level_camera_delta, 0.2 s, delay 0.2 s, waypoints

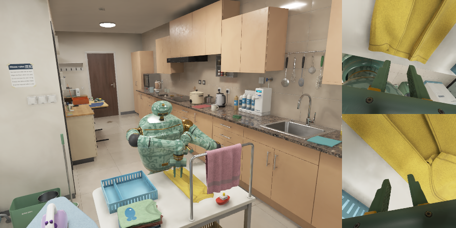R 24 744 1362, -5 100 -5, 100 4 -5, 33. L 24 753 1596, -38 92 -8, -71 -35 -61, 33. Base. Camera 824, -1 22 97, 100 3 0

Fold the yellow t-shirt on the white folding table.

R477497534508524485500 L513499499511470499500 B500500500
